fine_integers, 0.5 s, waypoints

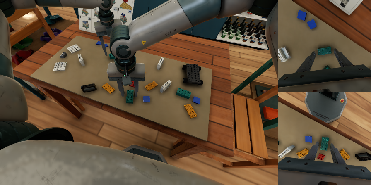R 395 143 54, 0 0 -100, -24 97 0, 49. L 650 325 55, 0 0 -100, 56 -83 0, 82. Base. Camera 123 21 514, 52 15 -84, 27 -96 0
39480,14292,5414,-3731,31183,-14,4939,65013,32521,5510,30013,9260,-26,8169,0,0,0

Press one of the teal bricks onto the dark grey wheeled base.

39581,14322,3138,-3733,31154,-23,4939,65013,32519,5509,30015,9260,-29,8169,-7,-10,-5
